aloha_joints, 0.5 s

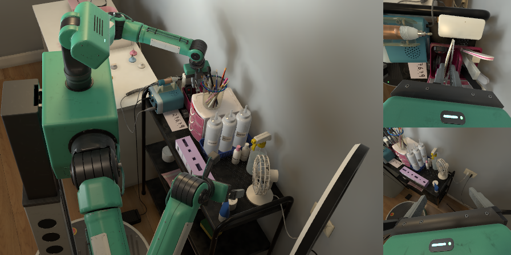R joints 7 63 27 143 -92 86 -8, 420 -317 462, 60 43 -67, 73 -63 25, 110. L joints 40 65 -52 97 65 -82 -60, 553 480 137, 7 7 -99, 100 6 7, 14. Torso joints 766. Base. Camera 91 -1035 1527, 20 66 -73, 97 -21 8
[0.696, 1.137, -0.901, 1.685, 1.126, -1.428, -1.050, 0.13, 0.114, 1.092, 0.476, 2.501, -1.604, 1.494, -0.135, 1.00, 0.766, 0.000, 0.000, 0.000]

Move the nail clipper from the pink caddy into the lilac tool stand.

[0.567, 1.352, -0.846, 2.124, 1.004, -1.316, -0.540, 0.00, 0.114, 1.092, 0.476, 2.500, -1.603, 1.494, -0.135, 1.00, 0.766, 0.000, 0.000, 0.000]
